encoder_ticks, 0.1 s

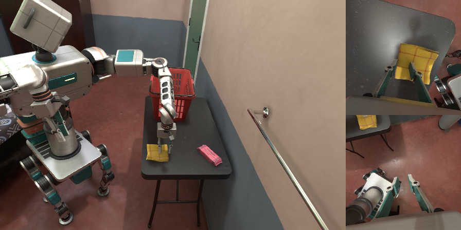R joints 127 37 -87 129 -105 104 17, 425 -120 269, 18 10 -98, 69 -72 6, 30. L joints 108 42 -112 88 -110 87 -26, 632 311 26, -1 0 -100, -70 -71 0, 38. Torso joints 195. Camera 1175 -363 896, -49 65 -58, 75 65 9
3498,2469,1058,3520,849,3229,2237,30,3271,2526,774,3046,801,3034,1754,38,195

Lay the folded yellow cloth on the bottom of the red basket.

3498,2469,1058,3520,849,3229,2237,30,3263,2526,774,3044,798,3025,1758,38,195
